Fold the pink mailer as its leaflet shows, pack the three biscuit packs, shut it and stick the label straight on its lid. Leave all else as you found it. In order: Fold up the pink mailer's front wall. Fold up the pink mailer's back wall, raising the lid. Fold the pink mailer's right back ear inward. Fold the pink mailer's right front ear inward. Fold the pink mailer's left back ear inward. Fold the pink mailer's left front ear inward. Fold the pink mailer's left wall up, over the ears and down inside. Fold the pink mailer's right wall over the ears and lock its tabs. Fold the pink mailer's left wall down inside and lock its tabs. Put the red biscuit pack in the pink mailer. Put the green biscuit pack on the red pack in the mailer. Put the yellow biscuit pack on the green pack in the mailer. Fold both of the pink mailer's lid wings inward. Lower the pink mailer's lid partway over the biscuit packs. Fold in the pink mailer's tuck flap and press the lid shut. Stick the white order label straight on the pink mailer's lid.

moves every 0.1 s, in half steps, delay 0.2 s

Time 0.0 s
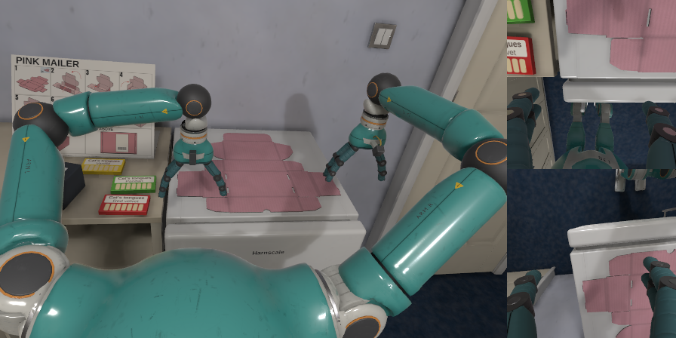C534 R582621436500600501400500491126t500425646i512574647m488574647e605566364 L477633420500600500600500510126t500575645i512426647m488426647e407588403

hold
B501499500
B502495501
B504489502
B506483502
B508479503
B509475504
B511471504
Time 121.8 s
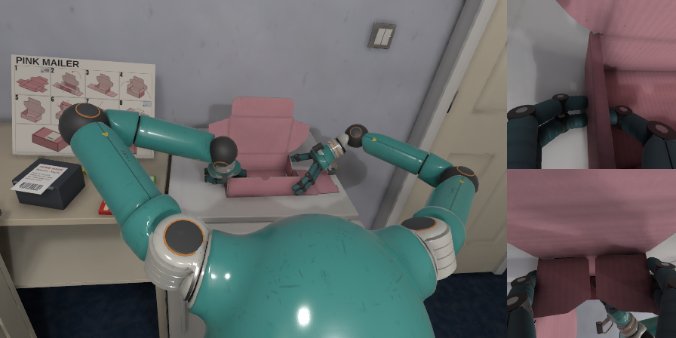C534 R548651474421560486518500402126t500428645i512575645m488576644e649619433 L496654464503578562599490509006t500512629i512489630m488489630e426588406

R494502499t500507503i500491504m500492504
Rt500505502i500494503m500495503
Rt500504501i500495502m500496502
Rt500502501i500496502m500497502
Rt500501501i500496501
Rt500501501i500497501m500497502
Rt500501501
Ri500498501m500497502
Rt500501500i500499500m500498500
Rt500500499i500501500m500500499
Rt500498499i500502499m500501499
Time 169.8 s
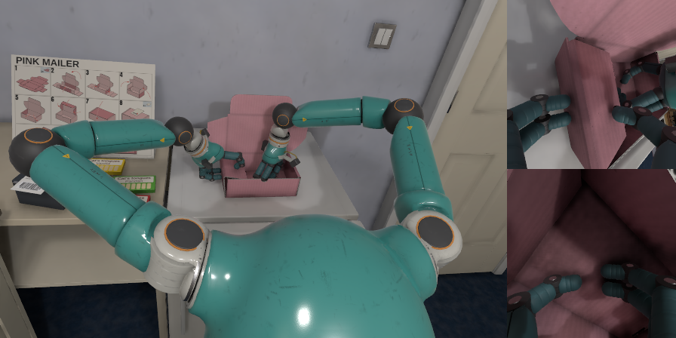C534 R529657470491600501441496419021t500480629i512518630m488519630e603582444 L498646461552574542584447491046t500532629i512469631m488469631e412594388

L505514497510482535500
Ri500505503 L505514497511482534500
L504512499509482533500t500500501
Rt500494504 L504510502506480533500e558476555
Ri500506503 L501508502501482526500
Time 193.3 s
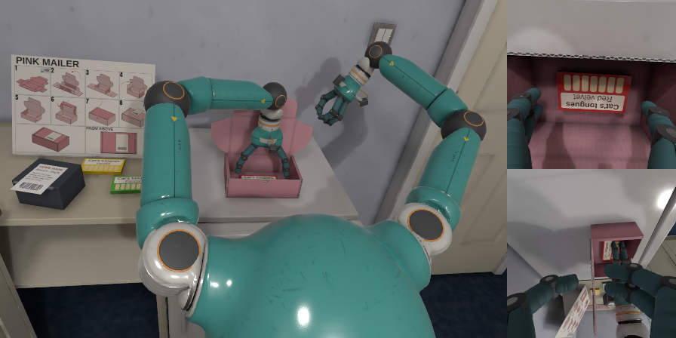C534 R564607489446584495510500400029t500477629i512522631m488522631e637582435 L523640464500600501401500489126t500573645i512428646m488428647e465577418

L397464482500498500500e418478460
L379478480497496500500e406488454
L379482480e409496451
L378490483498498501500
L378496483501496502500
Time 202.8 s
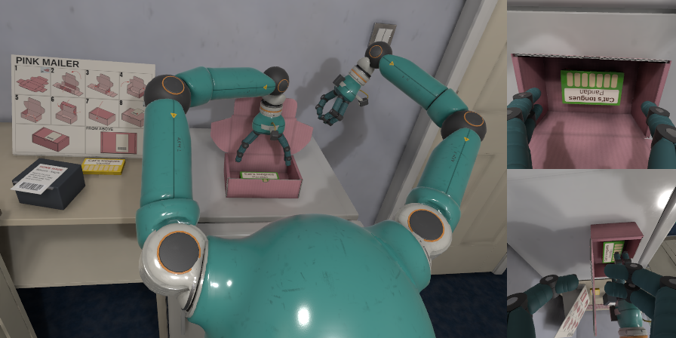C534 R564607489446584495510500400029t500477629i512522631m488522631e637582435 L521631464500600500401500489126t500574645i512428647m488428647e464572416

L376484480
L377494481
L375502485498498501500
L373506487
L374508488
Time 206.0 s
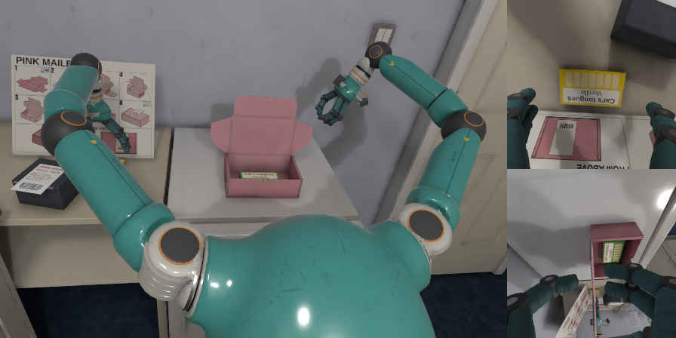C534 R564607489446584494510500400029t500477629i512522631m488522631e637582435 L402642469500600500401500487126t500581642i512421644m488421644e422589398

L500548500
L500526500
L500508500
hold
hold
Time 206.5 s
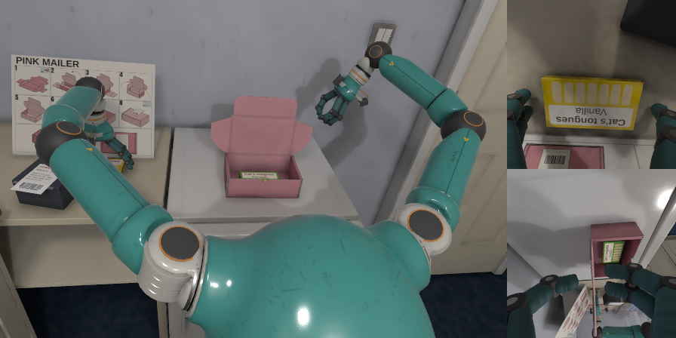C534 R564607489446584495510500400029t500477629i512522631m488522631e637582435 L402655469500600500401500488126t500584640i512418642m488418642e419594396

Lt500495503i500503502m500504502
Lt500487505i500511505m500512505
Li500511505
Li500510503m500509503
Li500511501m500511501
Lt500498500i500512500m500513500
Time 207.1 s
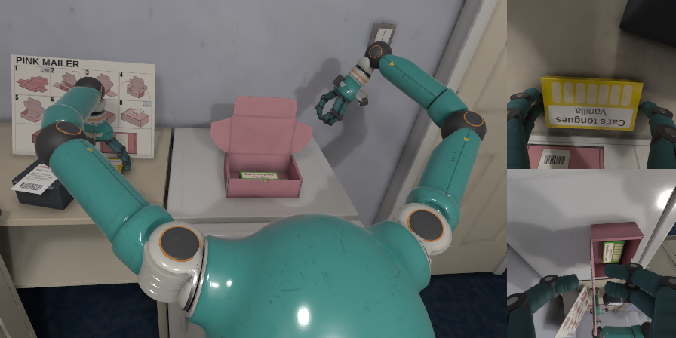C534 R564607489446584495510500400029t500477629i512522631m488522631e637582435 L402655469500600500401500488126t500573645i512427646m488428646e419594396

Lt500496500i500511500m500512500
Lt500497501i500499500m500499500
Lt500491504i500501501m500500501
Lt500486505i500505502m500505502
Lt500486504i500510502m500511502
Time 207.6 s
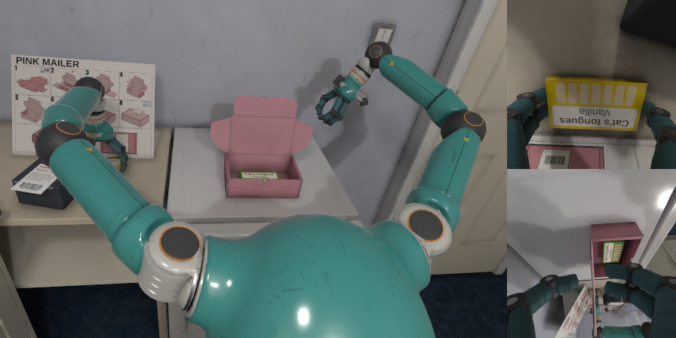C534 R564607489446584495510500400029t500477629i512522631m488522631e637582435 L402655469500600500401500488117t500571645i512437646m488437646e419594396

L500502500t500486503i500514502m500514502
Lt500486502
hold
Li500512502
hold
L500498500
L500488500
L500474500
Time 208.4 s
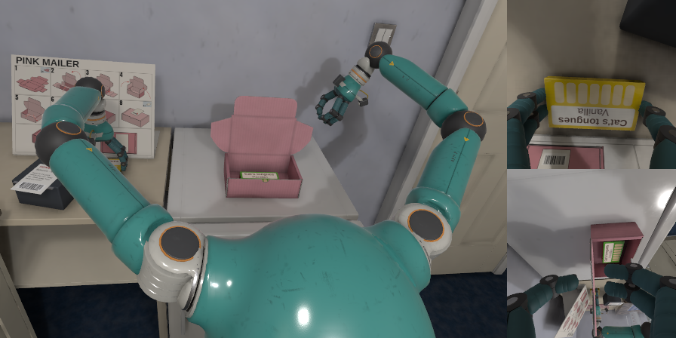C534 R564607489446584495510500400029t500477629i512522631m488522631e637582435 L402655469500600500401500488114t500569646i512437647m488438647e419594396

L500446500
L501428502
L501448502
L500482500
hold
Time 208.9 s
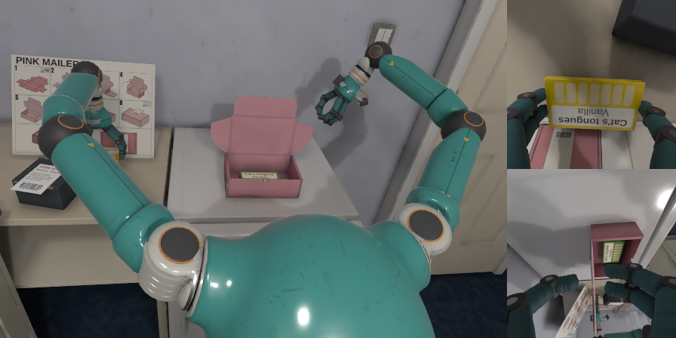C534 R564607489446584495510500400029t500477629i512522631m488522631e637582435 L402643469500600500401500488114t500569646i512438647m488438647e420591397

hold
L550488487
L599474474
L623466467e487460458
L625468466
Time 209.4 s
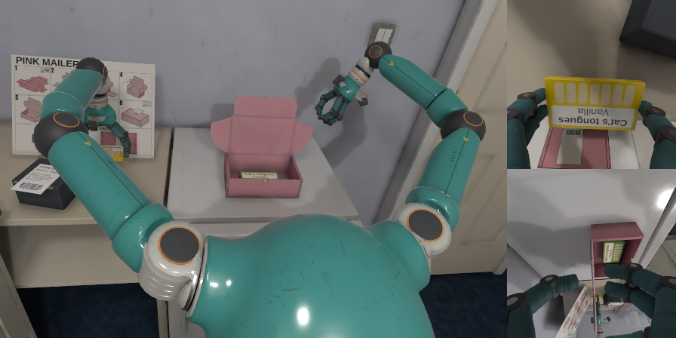C534 R563607489446584494510500400029t500477629i512522631m488522631e637582435 L409641467500600500401500488114t500569646i512438647m488438647e420589395

L626468467
L626468467
L626468467
L627470469e525470512
L628474481e539466524
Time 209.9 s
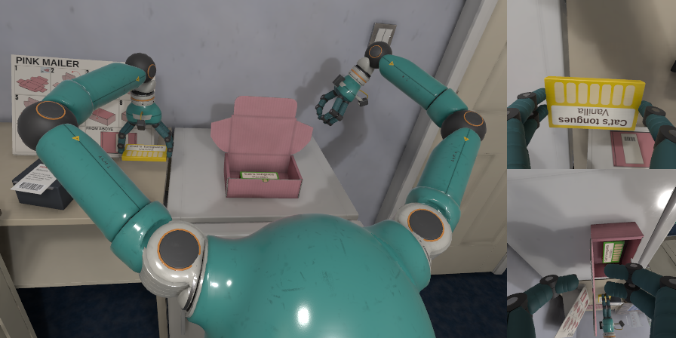C534 R564607489446584494510500400029t500477629i512522631m488522631e637582435 L442632459499600501401499488114t500569646i512438647m488438647e419580388

L629480492
L630488504
L631490513499502498500
L632492517
L630496518e588484553
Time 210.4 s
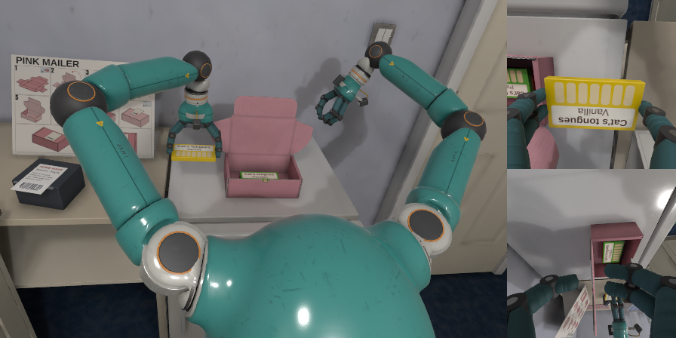C534 R564607489446584495510500400029t500477629i512522631m488522631e637582435 L477626456499600500401499489114t500569646i512438647m488438647e430573396

L631500520e596488550
L628504522e601494546
L615518522
L596538518
L557566511
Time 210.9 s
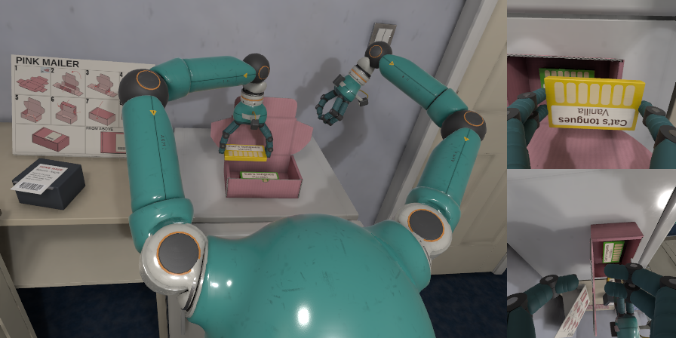C534 R564607489446584495510500400029t500477629i512522631m488522631e637582435 L512626462500600500401500489114t500569646i512438647m488438647e455569411

L523584506
L504580502
L500562500
L500534500
L500512500
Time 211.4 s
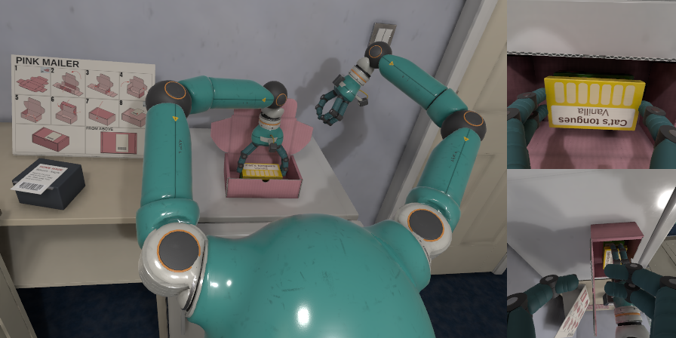C534 R564607489446584494510500400029t500477629i512522631m488522631e637582435 L523644465500600500401500489114t500569646i512438647m488438647e466576418

hold
hold
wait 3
L497498500
hold
hold
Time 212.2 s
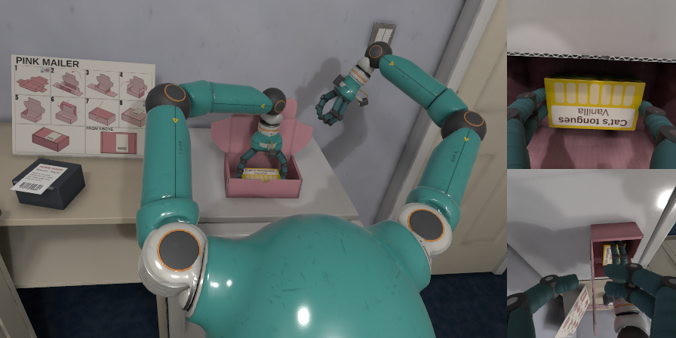C534 R564607489446584495510500400029t500477629i512522631m488522631e637582435 L523647465500600500401500489114t500569646i512438647m488438647e465578419

hold
Lt500488503i500511502m500511502
Lt500492503i500506502m500506502
Lt500498502i500500502m500500502
Lt500503501i500495501m500495501
Li500491499m500491499
Lt500502500i500492499m500492499
Lt500503499i500494499m500494499
hold
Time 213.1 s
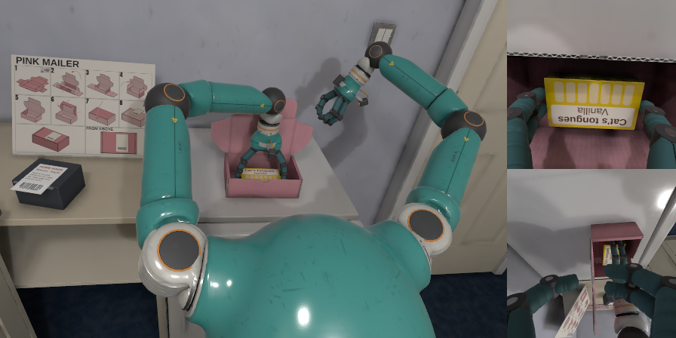C534 R564607489446584495510500400029t500477629i512522631m488522631e637582435 L522647465500600500401500489122t500572647i512432648m488432648e465578419

hold
L500468500t500493500i500508500m500508500
L499434498t500488500i500512500m500512500
L493420493i500511499m500511499
L480428489t500492499i500510499m500510499
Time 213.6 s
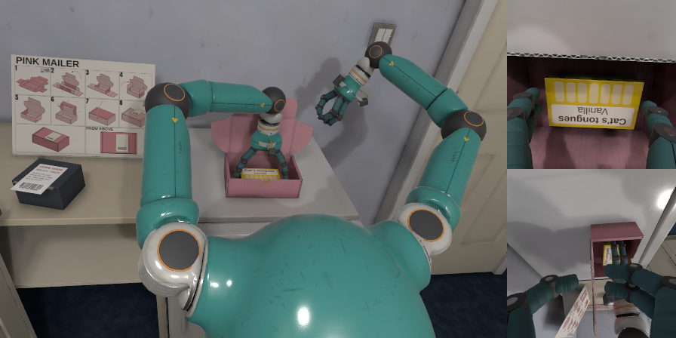C534 R564607489446584494510500400029t500477629i512522631m488522631e637582435 L522645465500600500401500489126t500573646i512428647m488428647e465577419

L459444487t500494500i500511500m500511500
L440460484t500494499i500512500m500512500
L424468482t500494500i500512500m500513500
L420472483t500493500i500512496m500512496
L421474485500502500500t500492500i500512491m500512490
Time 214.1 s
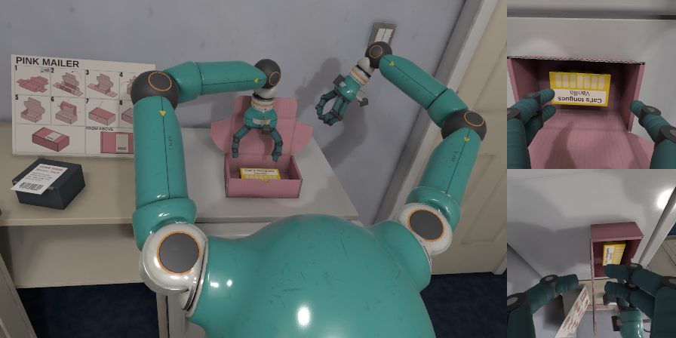C534 R564607489446584495510500400029t500477629i512522631m488522631e637582435 L514628462500600500401500489093t500558646i512447647m488447647e458570413

L426474489502508499500t500491500i500514485m500513485e447490464
L434474493505526497500t500491497i500511488m500511488e446496462
L440474498510546493500t500491493i500510493m500510494
L445476502513556491500t500491490i500509498m500509498
L447476505514558488500t500487486i500506499m500506499
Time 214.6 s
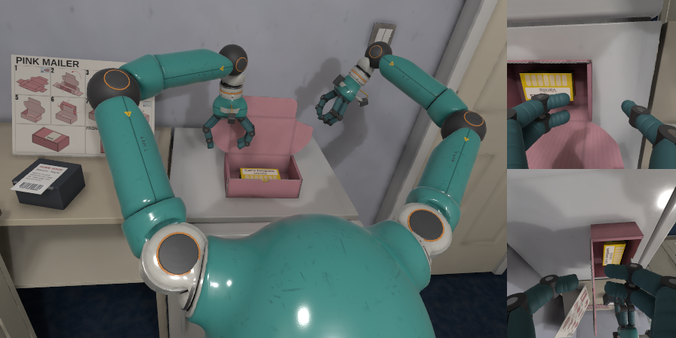C534 R564607489446584495510500400029t500477629i512522631m488522631e637582435 L494620458502600502400502498060t500546645i512469633m488469633e442568403

L449476507512558489500t500489490i500504499m500504499
L449476507513558491500t500492495i500502500m500502500
L454476508515560490500t500494499i500501500
L460478513515560490500t500495500
L477480526515558490500t500496500
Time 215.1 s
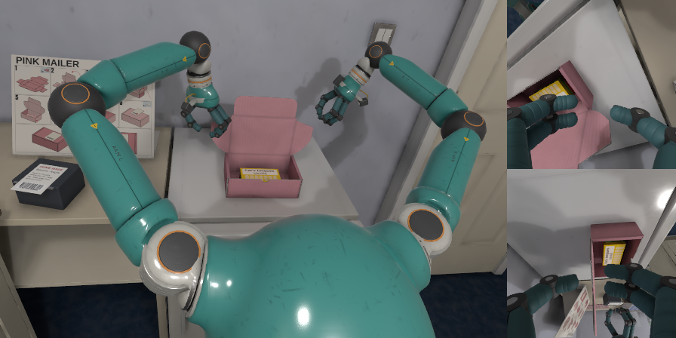C534 R564607489446584495510500400029t500477629i512522631m488522631e637582435 L480614459516598510414509550035t500529630i512477630m488477630e429574395

L494484541513558491500
L512486552513558491500e532508541
L523488560515558490500e544510552
L527486562515558490500e557510557
L524490559513554491500
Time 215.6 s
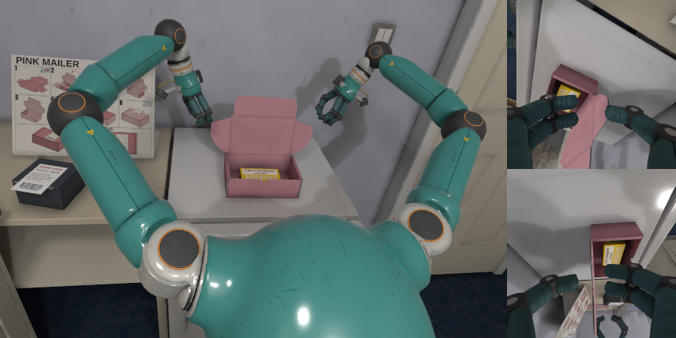C534 R564607489446584495510500400029t500477629i512522631m488522631e637582435 L476608467531595509453507588029t500524630i512477631m488478631e428578399

L515494536510534493500
L506498513
L500498500502502499500
hold
hold
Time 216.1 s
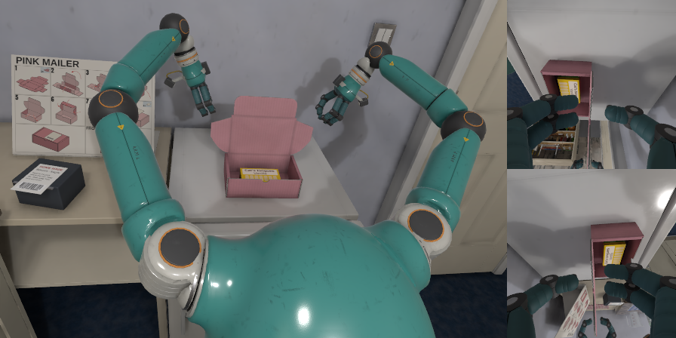C534 R564607489446584495510500400029t500477629i512522631m488522631e637582435 L481606479541591504489500599029t500524630i512477631m488478631e440581410

R486520500500500490500 L510524503
R470538499501500480500 L518546505498500501500
R463548499501500480500 L521556505
R467548499500500483500 L522552504
R476546497500500490500 L523548501
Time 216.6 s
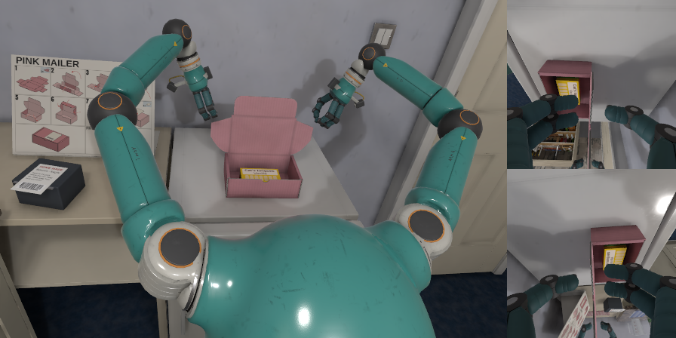C534 R561611489452588495510499401029t500477629i512522631m488522631e634582437 L483611479541591504490501599029t500524630i512477631m488478631e439583410

R480538497 L518540502
R490522500 L510524500
hold
hold
hold
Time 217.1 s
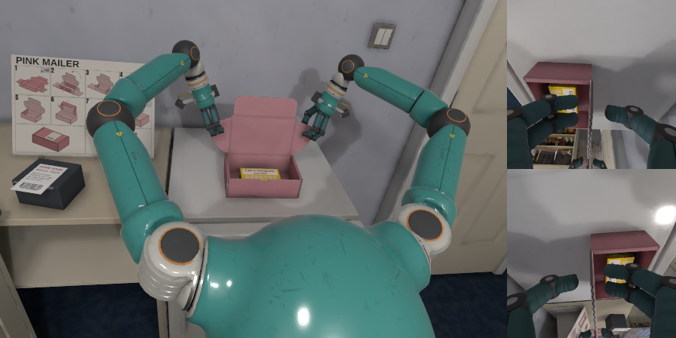C534 R555621488459591495510499401028t500477629i512522631m488522631e630583440 L488622480540591504489501599029t500524630i512477631m488478631e437587411

hold
Rt500505500i500496500m500496500 Lt500497500i500504500m500504500
Ri500495500m500495500 Lt500496500i500505500m500505500
Rt500505500i500495500m500495500 Lt500496500i500505500m500505500
Rt500503500i500495500m500495500 Lt500497500i500505500m500505500
Rt500502500i500495500m500495500 Lt500497500i500505500m500505500
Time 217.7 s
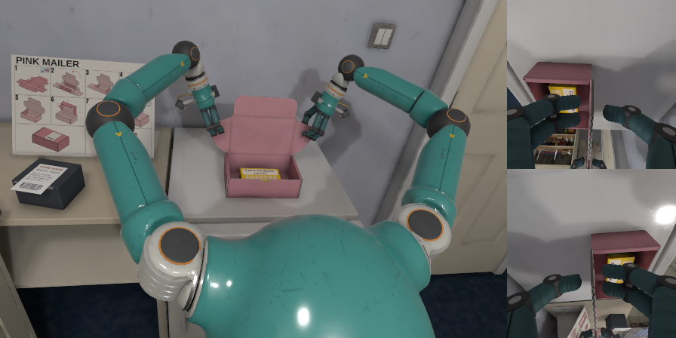C534 R555621488459591495510499400021t500481629i512519631m488519631e630583440 L488622480541591504489501599023t500521630i512481631m488481631e437588411

Rt500502500i500495500m500495500 Lt500497500i500505500m500505500
Rt500503500i500495500m500495500 Lt500496500i500505500m500505500
Rt500504500i500495500m500495500 Lt500496500i500505500m500505500
Rt500504500i500495500m500495500 Lt500496499i500505500m500505500
Rt500504500i500495500m500495500 Lt500496499i500505500m500505500
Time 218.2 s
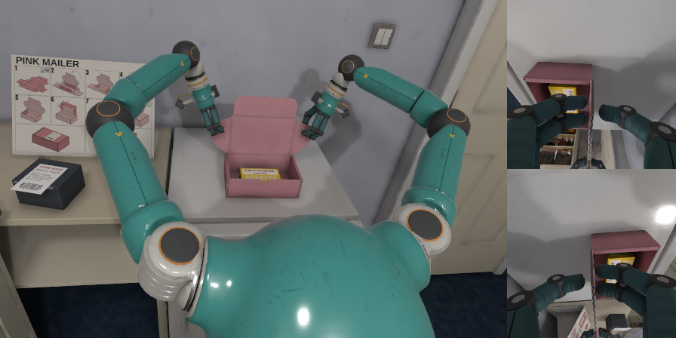C534 R555621488459591495510499400010t500484630i512512631m488512631e630583440 L488622480541591504489501599011t500516630i512488631m488488631e437588411

Rt500504500i500495500m500495500 Lt500495500i500505500m500505500
Rt500504500i500496500m500496500 Lt500496500i500505500m500504500
Rt500500499i500499499m500499499 Lt500496500i500503500
Rt500502498i500498498m500498498 Lt500498498i500502498m500502498
Rt500505496i500496497m500495497 Lt500496496i500504497m500504497
Rt500507495i500495496m500494496 Lt500493495i500506496m500506496
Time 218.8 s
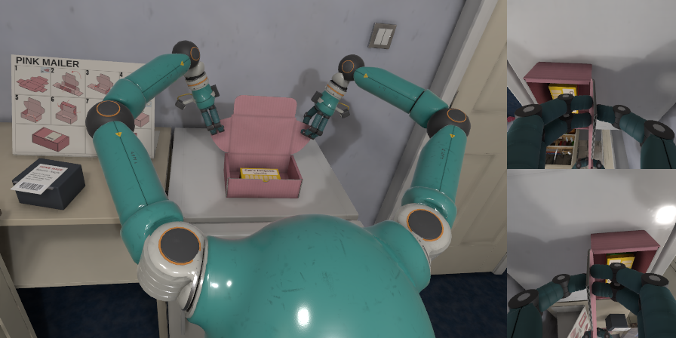C534 R555621488459591495510499400001t500489630i512506631m488506631e630583440 L488622480541591504489501599000t500511630i512494631m488494631e437587411

Ri500495497
Rt500507496i500494497m500494497 Lt500493496i500506497m500506497
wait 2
R500500497502504499500 L500500500500494500500m500506497
R500500490502526499500 L501500492500472500500
R499498481502552499500e532482473 L505498482500448500500
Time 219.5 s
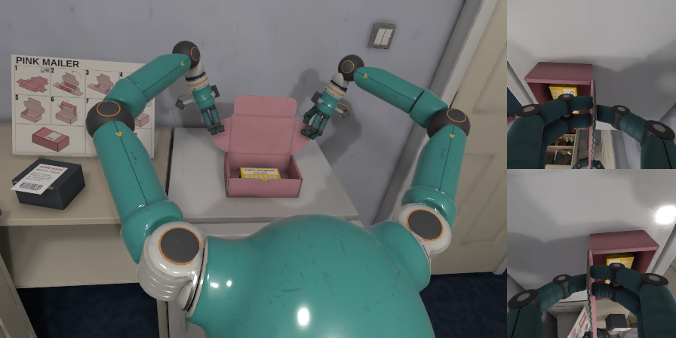C534 R555621488459591495510499401000t500490629i512505630m488505630e630583440 L488622480541591504490501599000t500510629i512495630m488495630e437588411

R497498475502564499500e531476468 L508498477502438499500
R494500477503566500500 L509498479502436499500
R491502480501566502500 L512500479500434500500
R489500481500566500500 L515500482500434500500
R486500480500566500500 L518498485499434498500e506466484
